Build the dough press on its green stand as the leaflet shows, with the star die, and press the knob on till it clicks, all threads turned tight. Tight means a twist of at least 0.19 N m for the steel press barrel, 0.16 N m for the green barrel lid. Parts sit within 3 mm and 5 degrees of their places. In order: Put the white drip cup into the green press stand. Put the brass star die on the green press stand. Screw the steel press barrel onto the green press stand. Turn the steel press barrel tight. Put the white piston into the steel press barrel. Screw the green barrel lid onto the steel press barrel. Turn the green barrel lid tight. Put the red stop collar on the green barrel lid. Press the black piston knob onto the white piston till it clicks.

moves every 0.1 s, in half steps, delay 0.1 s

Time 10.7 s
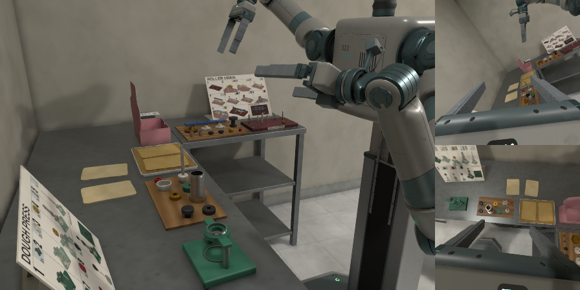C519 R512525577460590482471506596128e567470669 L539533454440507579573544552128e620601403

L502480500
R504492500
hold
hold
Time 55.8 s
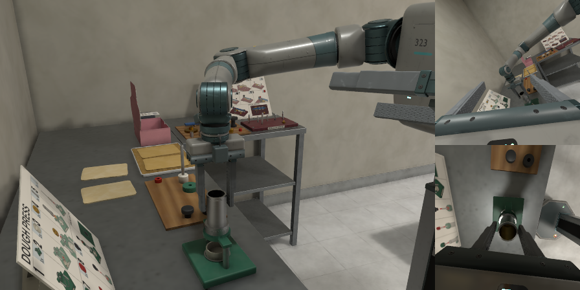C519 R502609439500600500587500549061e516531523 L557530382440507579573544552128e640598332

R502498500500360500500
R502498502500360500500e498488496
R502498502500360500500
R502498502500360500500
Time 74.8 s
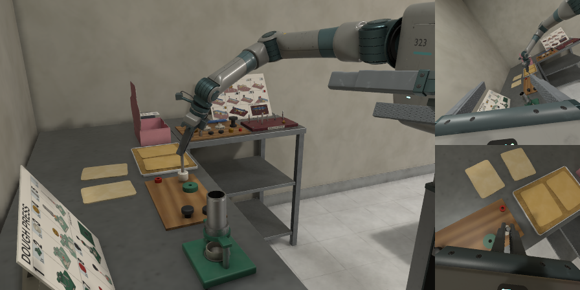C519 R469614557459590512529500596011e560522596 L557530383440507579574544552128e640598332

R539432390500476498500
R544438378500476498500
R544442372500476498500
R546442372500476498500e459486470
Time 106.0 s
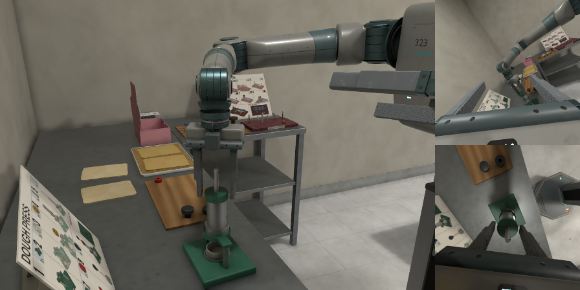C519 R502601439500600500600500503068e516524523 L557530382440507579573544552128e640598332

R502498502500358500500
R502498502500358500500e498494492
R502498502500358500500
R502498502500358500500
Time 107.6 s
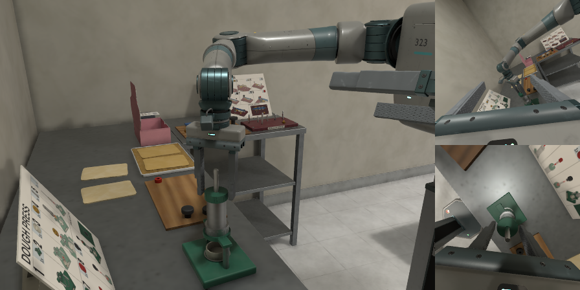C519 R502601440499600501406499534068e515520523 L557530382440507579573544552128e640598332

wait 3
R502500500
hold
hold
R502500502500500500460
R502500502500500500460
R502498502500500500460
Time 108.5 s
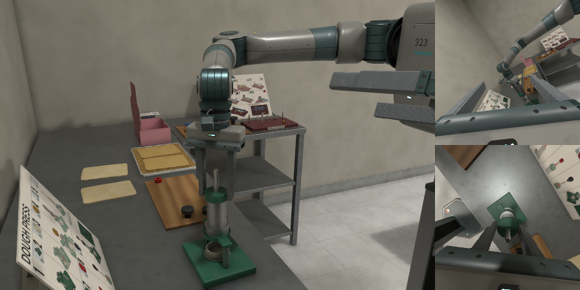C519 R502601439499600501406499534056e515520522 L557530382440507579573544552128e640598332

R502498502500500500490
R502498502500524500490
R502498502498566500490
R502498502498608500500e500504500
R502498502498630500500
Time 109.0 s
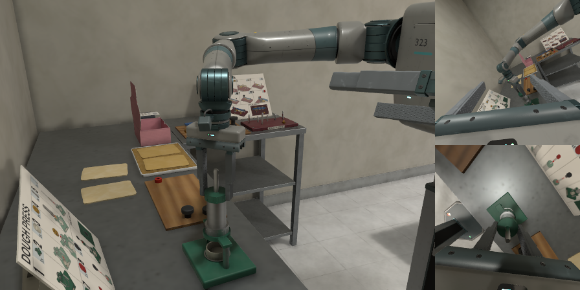C519 R502601439500600500415499552056e515521523 L557530382440507579573544552128e640598332

R502498502500638500500
R502498502500640500500e500506498
R500498502500640500500
R500498502500640500500
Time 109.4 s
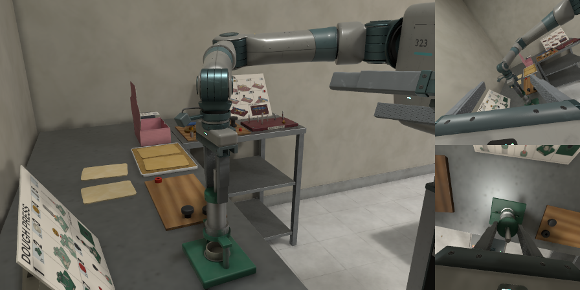C519 R502601439500600501467499594056e515522523 L557530382440507579573544552128e640598332

R500498502500642502500e500506498
R500498504500642502500
R502500504500644502490
R504500502500644500490e500510496
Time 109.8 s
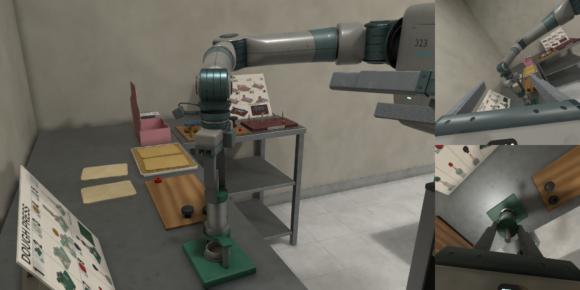C519 R502601439500600500552500586057e515523523 L557530382440507579573544552128e640598332

R504500502500622500490
R502500504500580500500
hold
hold
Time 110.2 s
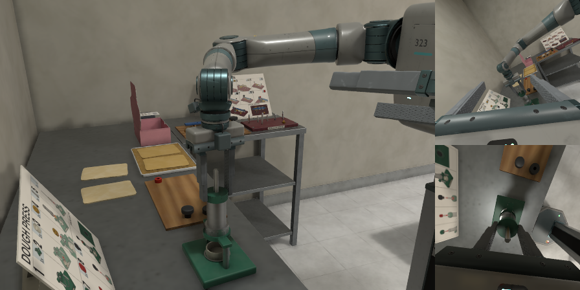C519 R502601439500600500591500542056e515524523 L557530382440507579573544552128e640598332

hold
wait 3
R502498502500506500512
hold
hold
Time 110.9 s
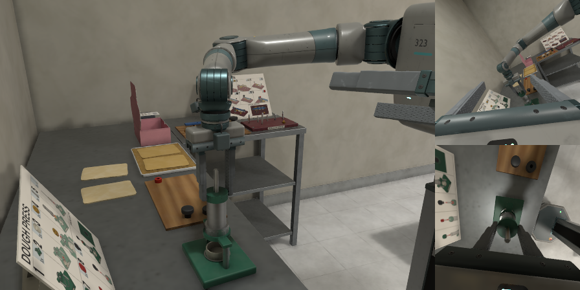C519 R502601440500600500592500539068e516524523 L557530382440507579573544552128e640598332

hold
R502486500
R502464500500502500500
R502432500
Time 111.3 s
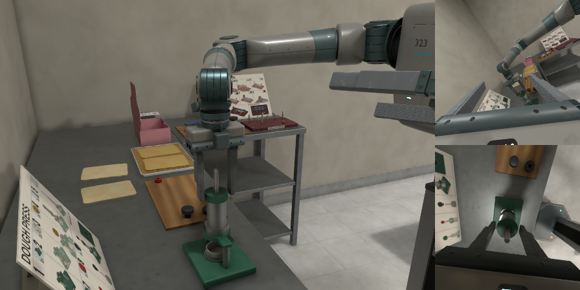C519 R502600440500600500593500537068e516523523 L557530382440507579574544552128e640598332

R502400502e496444498
R497388512500496502500
R489394530502488506500
R475434557506480508500
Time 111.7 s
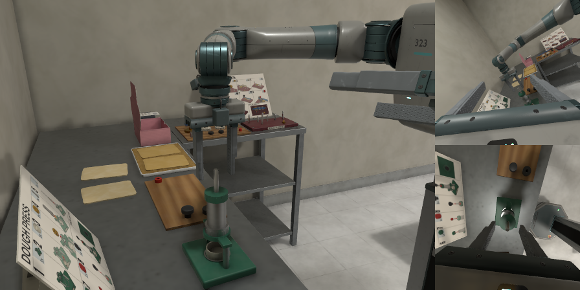C519 R501583441498600500592501539068e516514525 L557530382440507579573544552128e640598332

R462484586508476510500
R453528610508474510500
R447550620507474512500e522518589
R446558624507474512500
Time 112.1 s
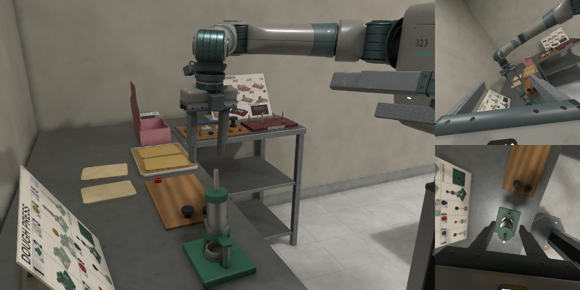C519 R494584456492600504586505552068e518513537 L557530382440507579573544552128e640598332

R446558624507474512500
R446558622507474512500
R446558622507476512500
R446558622507476512500e537522578
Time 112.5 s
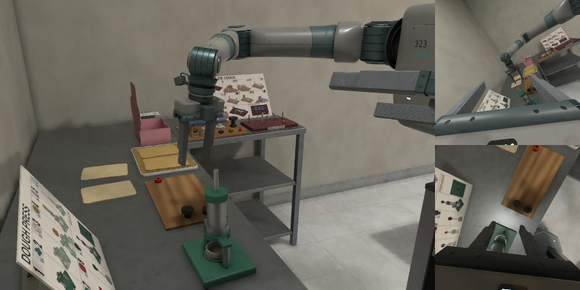C519 R485594477485599506576508564068e524517553 L557530382440507579573544552128e640598332

R446558622508476510500e537518572
R446556622509474512500
R448556622510474510500
R446556622509474512500
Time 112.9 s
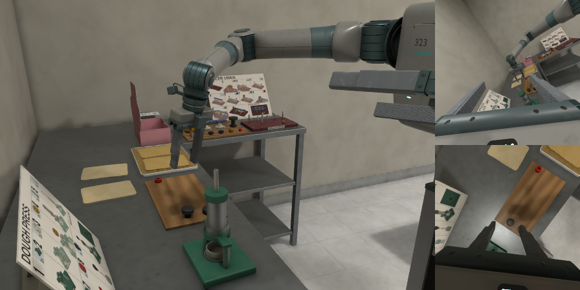C519 R475604497478597508566509575068e530520565 L557530382440507579573544552128e640598332

R446556622510476510500
R446556622511476513500
R447554620511476513500e530514539
R447556620511476513500
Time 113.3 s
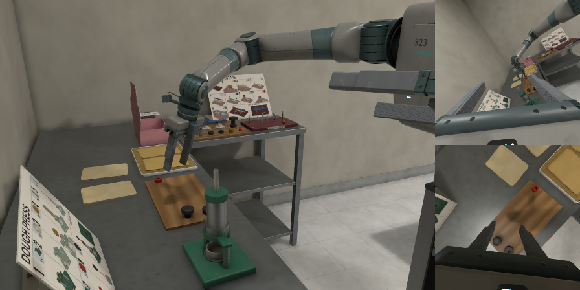C519 R466614517471595510554508584068e537524574 L557530382440507579573544552128e640598332

R447556620512476511500
R447556620514476511500
R446554622514476511500
R449552618513476513500
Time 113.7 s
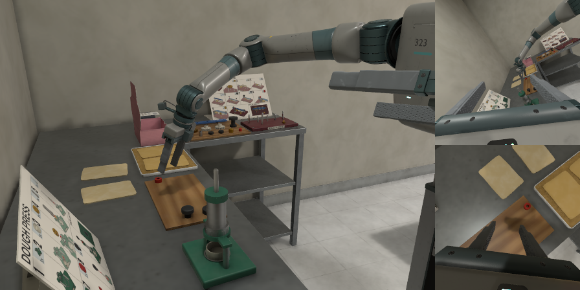C519 R457624537464593512541504591068e541527579 L557530382440507579573544552128e640598332

R449550616511478513500
R457544600510480510500
R466536579508484508500e502512500
R478522551506490506500
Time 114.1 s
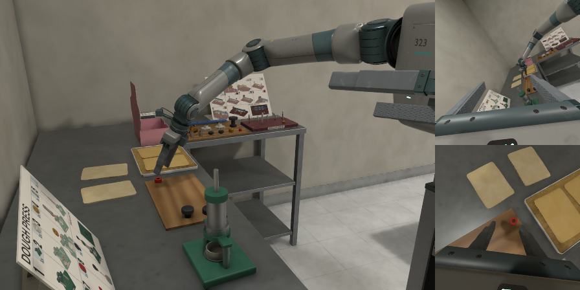C519 R449632555458590512530501595068e544530581 L557530383440507579573544552128e640598332

R489510528
R496500510502498502500
hold
hold
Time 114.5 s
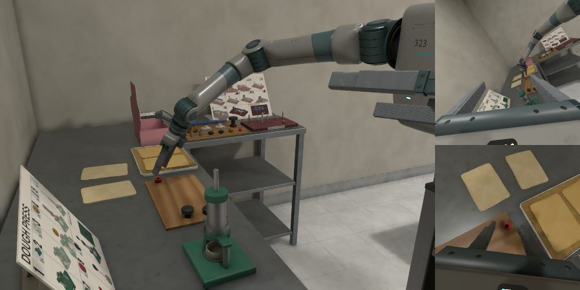C519 R447633558456589512527500596068e544530581 L557530382440507579574544552128e640598332

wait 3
R504496496
R504494494
hold
hold
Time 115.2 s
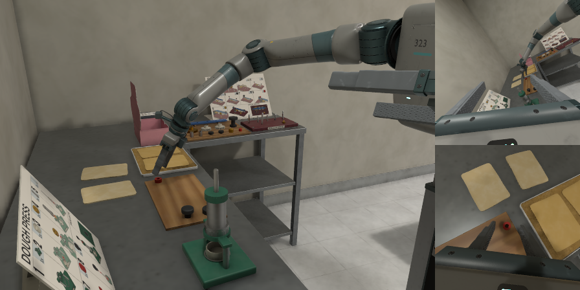C519 R447633558456589513527500596068e544530581 L557530383440507579574544552128e640598332

hold
R498512500500500500472
R492526502
R490542504
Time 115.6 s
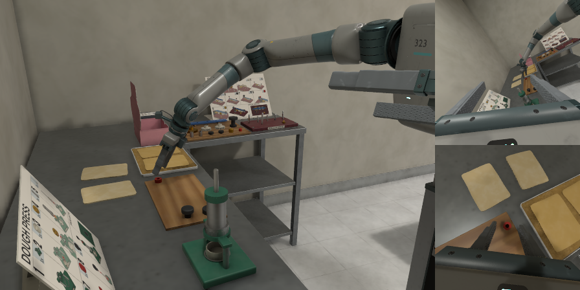C519 R447635558456589512527500596039e543531580 L557530383440507579573544552128e640598332

R488548503
R494544504
R498534500
R500518500
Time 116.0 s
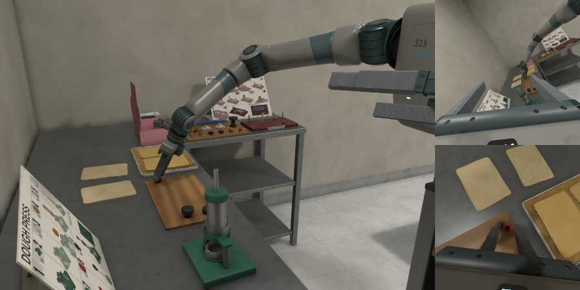C519 R445643558456589512527500596040e541535576 L557530383440507579574544552128e640598332

hold
R502500498
hold
hold
R504496498500500500461
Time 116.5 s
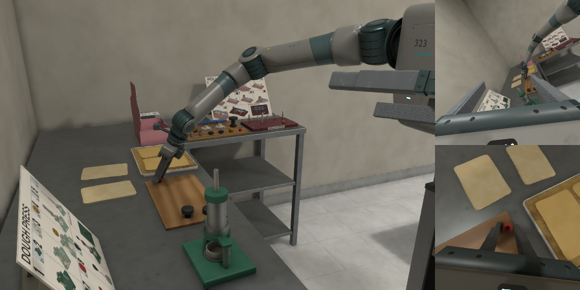C519 R445644559456589512527500596040e540536576 L557530383440507579573544552128e640598332

hold
hold
hold
R502484498
R502462498502498500500
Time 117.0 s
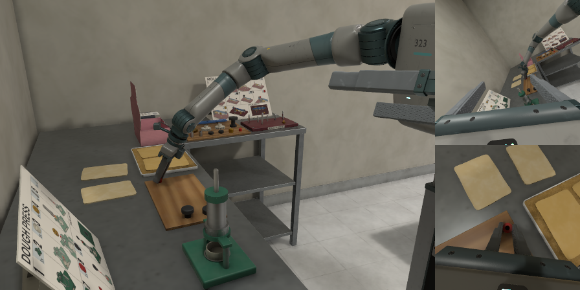C519 R445644558456589512527500596026e540536576 L557530383440507579574544552128e640598332

R519442489500492500500
R549430470500486498500
R582430452500480498500
R605434439500478496500
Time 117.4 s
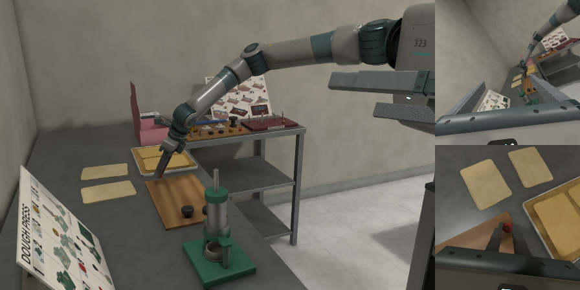C519 R449636556456589511523500597026e545530583 L557530383440507579574544552128e640598332

R613440429500478496500
R614442419500478496500
R604442409498478496500e531474529
R595442400498476498500e517476517
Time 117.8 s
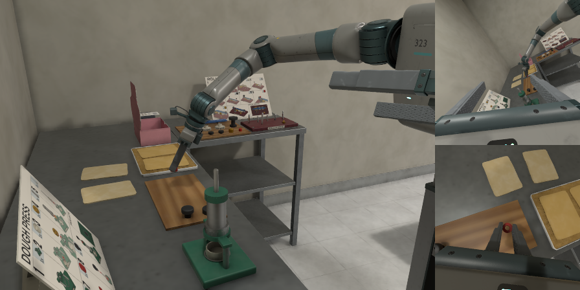C519 R467626544456590506510499599026e554525591 L557530383440507579573544552128e640598332

R583442392498476498500
R575442383500476498500
R564440377500478498500
R556438372500478500500
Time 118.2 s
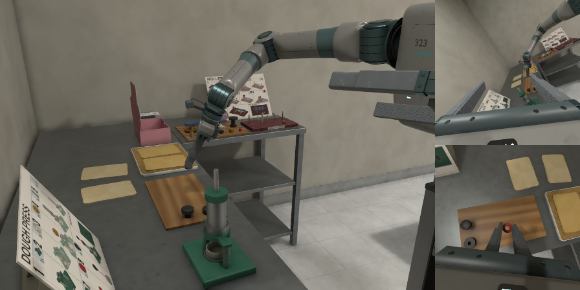C519 R480616526456590499497499600026e553523591 L557530383440507579574544552128e640598332

R550440370500478500500
R546440370500478500500
R542438370498478500500
R540438370498478500500e437484433
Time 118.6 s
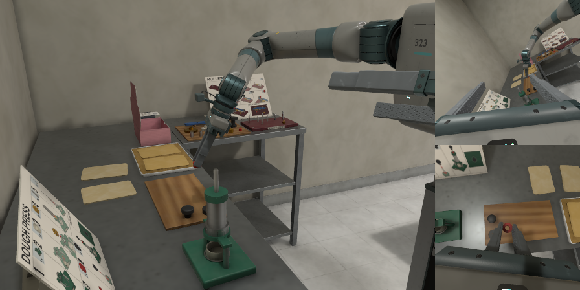C519 R488606505457590494484499599026e546522584 L557530382440507579574544552128e640598332

R542440370498478502500e435478427
R542440368500476502500e434480421
R542440370500476502500e434478413
R542440370500478500500
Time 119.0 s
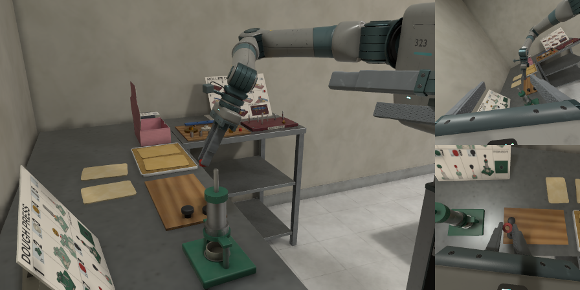C519 R494596483457589488472499596026e535518572 L557530382440507579573544552128e640598332

R542440370500478500500
R542440370498478500500
R542440372498478502500
R540442376498480502500
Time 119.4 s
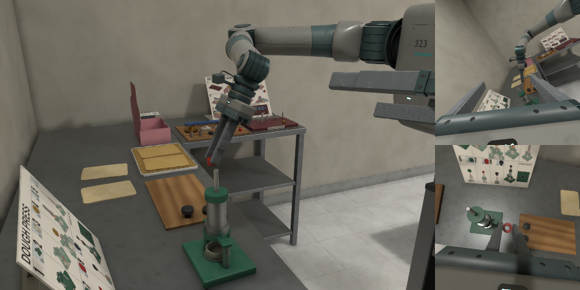C519 R500587462459589482460499592026e525514556 L557530382440507579574544552128e640598332

R537448392500482502500
R528458413500486500500
R521472443500490500500
R511484470
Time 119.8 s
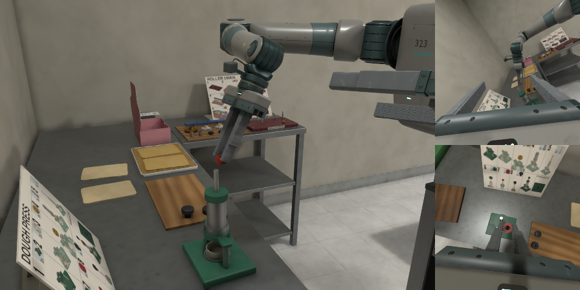C519 R506579444460589479451499587026e520510541 L557530382440507579573544552128e640598332

R506494490498496500500
hold
hold
hold
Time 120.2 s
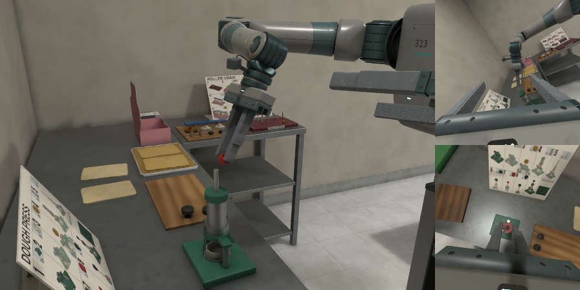C519 R507578442461589477449500586026e519510540 L557530382440507579573544552128e640598332

hold
hold
R502498502
R502500504
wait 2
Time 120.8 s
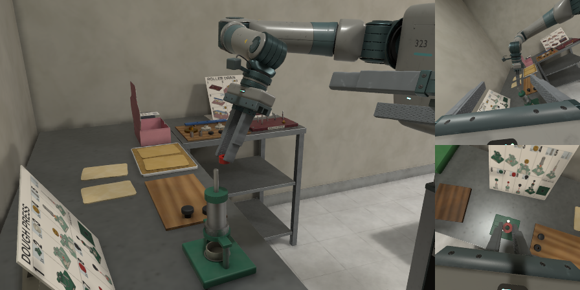C519 R507578442461589477449500586026e519510541 L557530382440507579573544552128e640598332

R502498502
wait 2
R490500496
R478502489
R471504485
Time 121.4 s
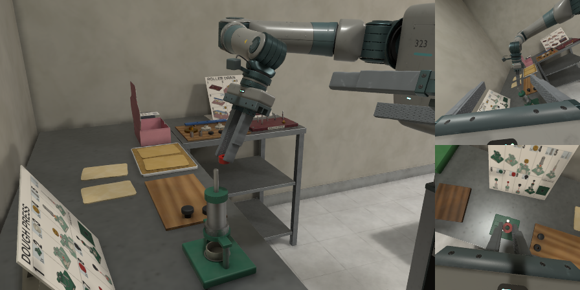C519 R506578442461589477449500586026e519510540 L557530382440507579573544552128e640598332

R473504485
R482508489
R494512494
R500516500
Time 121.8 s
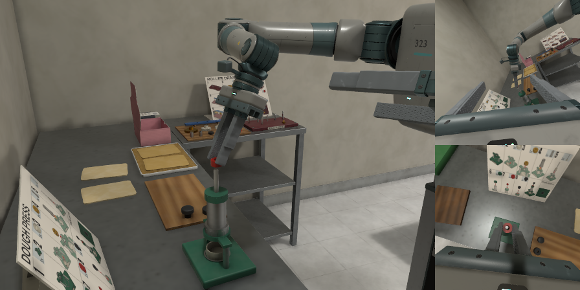C519 R502579439461589477449500586026e519511539 L557530382440507579573544552128e640598332

R502522502
R502538502e498520494
R502554502e496528494
R502564500
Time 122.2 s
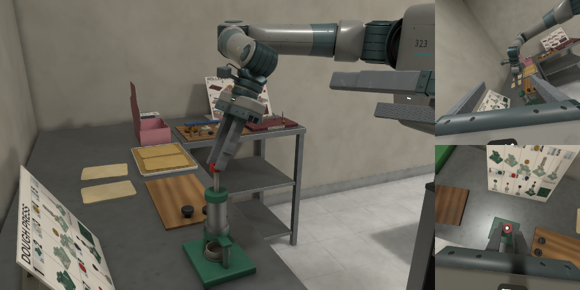C519 R501583439461589477449500586026e519513538 L557530382440507579573544552128e640598332

R502566500
R502554502
R502534502
R502516502
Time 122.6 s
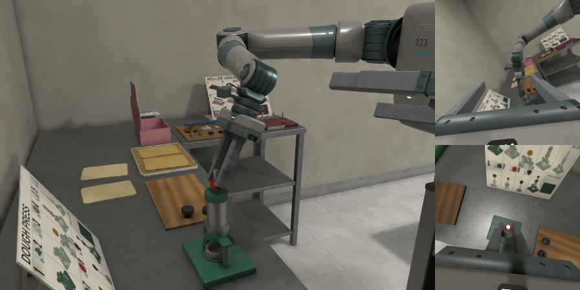C519 R501594439461589477449500586026e518519538 L557530382440507579573544552128e640598332

hold
hold
hold
R502500502500500500526
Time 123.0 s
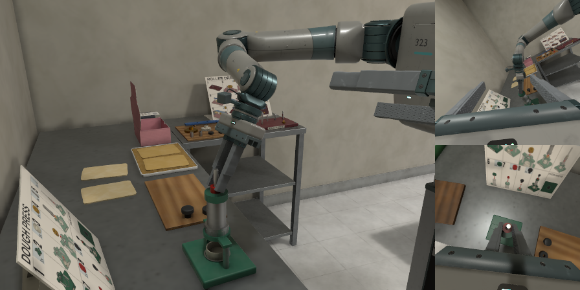C519 R501596439461589477449500586026e518520538 L557530382440507579573544552128e640598332

hold
hold
hold
R502492500
R502474500
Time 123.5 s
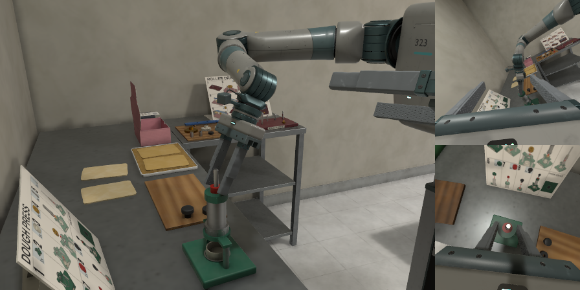C519 R501596439461589477449500586052e518520538 L557530382440507579573544552128e640598332

R502450500
R502416500500502500500
R506396504500504500500
R523414529502508498500
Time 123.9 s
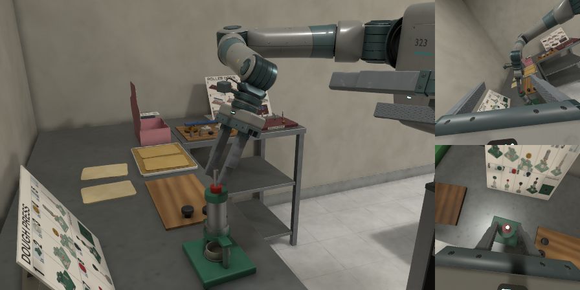C519 R501585439460589477450500587052e518514538 L557530382440507579573544552128e640598332

R539458560502514498500
R550512588502518496500
R545552604500520496500
R525578607500520496500
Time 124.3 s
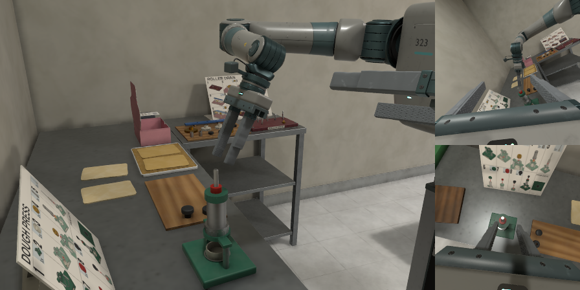C519 R508583451460590481458500591052e521513547 L557530382440507579573544552128e640598332

R497590606502522496500e533546576
R472596599502522498500
R452598592502520498500
R440596587502520498500
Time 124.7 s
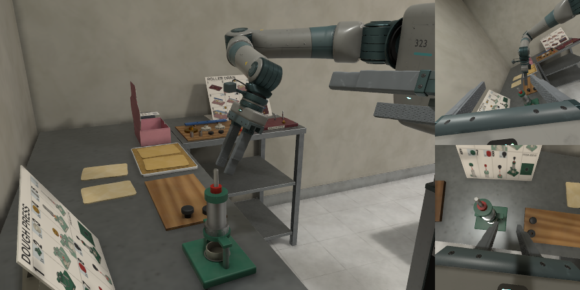C519 R506596466460590486468500595052e526519557 L557530382440507579574544552128e640598332

R432594583500518498500
R428592581500518498500
R424592577500518500500
R427590575502518500500
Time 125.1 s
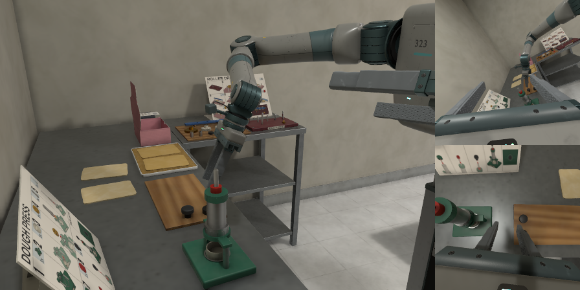C519 R493614481460591491479500598052e532527567 L557530382440507579573544552128e640598332

R431584569502516500500
R443568559502514500500
R458550544500510500500e504512502
R475528527
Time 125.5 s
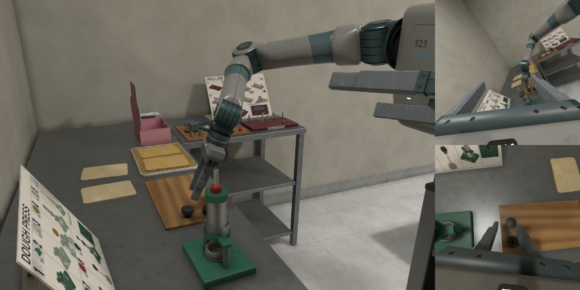C519 R482627491460592496488499599052e534532569 L557530382440507579574544552128e640598332

hold
hold
hold
hold
hold
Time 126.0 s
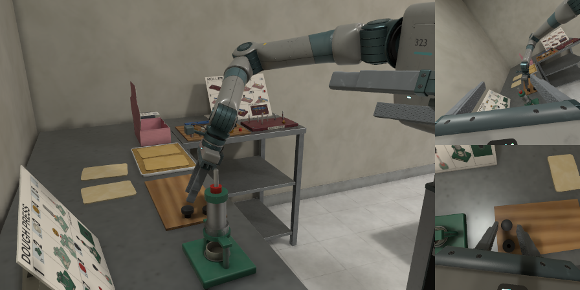C519 R481629493460591496489500599052e534532569 L557530382440507579574544552128e640598332

hold
R504496498
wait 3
R498514498
R492534498
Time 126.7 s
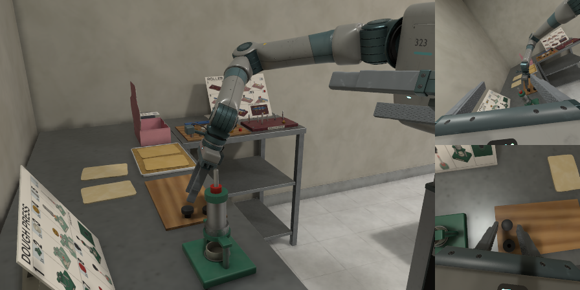C519 R481629492460591496488500599052e534532568 L557530382440507579573544552128e640598332

R488554497
R486562499
R492556498
R496544500
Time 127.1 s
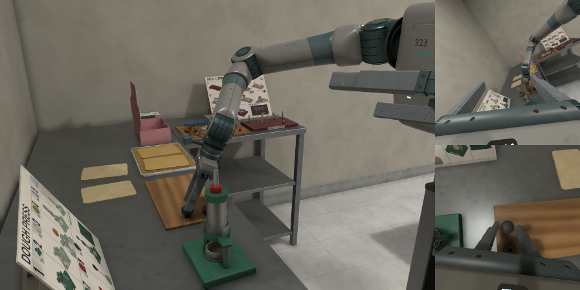C519 R479639492460592496488499599052e533537565 L557530382440507579574544552128e640598332

R502526500
R502510500
hold
hold
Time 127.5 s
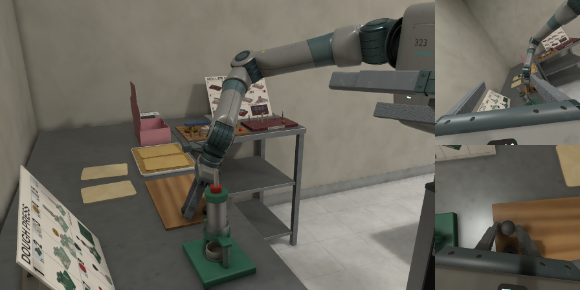C519 R478642492460591496489500599052e533538564 L557530382440507579573544552128e640598332

R502498500500500502460
R502498500500500502460
R502498500500500500461
hold
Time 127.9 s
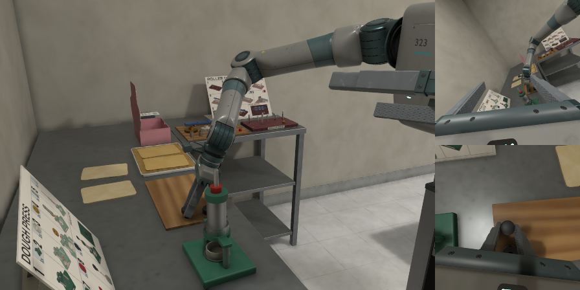C519 R478642492459591496489500599038e533539564 L557530382440507579573544552128e640598332

R502494500
R502474500
R504450496500496500500
R515420479500492500500
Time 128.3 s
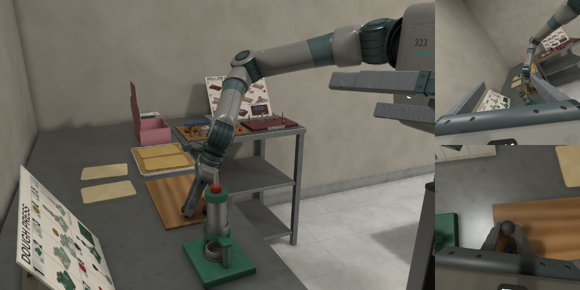C519 R478639492460591496488500599038e533537565 L557530382440507579574544552128e640598332

R530400457500488500500
R543388436500484500500
R549386424500484500500e479450479
R552386418500482498500
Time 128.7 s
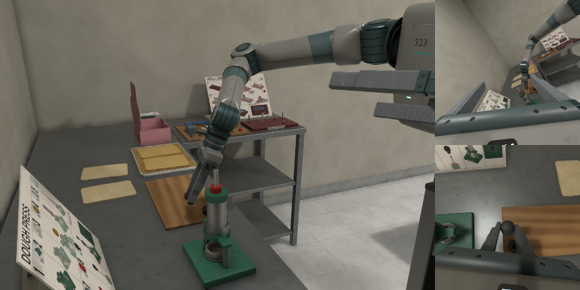C519 R484622483460591492480500598038e532530565 L557530382440507579573544552128e640598332

R554388418500482498500
R554388418500482498500
R554388416500482500500
R554388418500482500500
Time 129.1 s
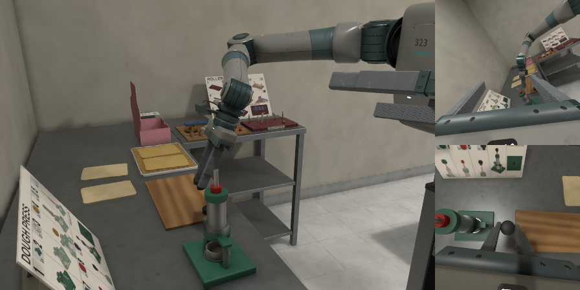C519 R492604470461592488470500596038e527522560 L557530382440507579573544552128e640598332

R554388416500482500500
R554388418500482500500
R554388416500482500500e473434435
R556394416500482500500
